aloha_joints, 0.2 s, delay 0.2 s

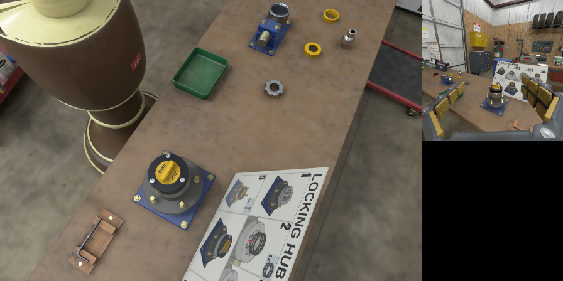R joints 98 26 22 106 62 98 19, 215 -413 313, 94 34 -7, 35 -94 7, 132. Torso joints 257. Camera 629 -487 726, -13 38 -91, 94 35 1
[1.718, 0.449, 0.388, 1.851, 1.090, 1.716, 0.324, 1.00, 0.257]

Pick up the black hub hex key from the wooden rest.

[1.707, 0.428, 0.392, 1.854, 1.068, 1.690, 0.261, 0.70, 0.257]
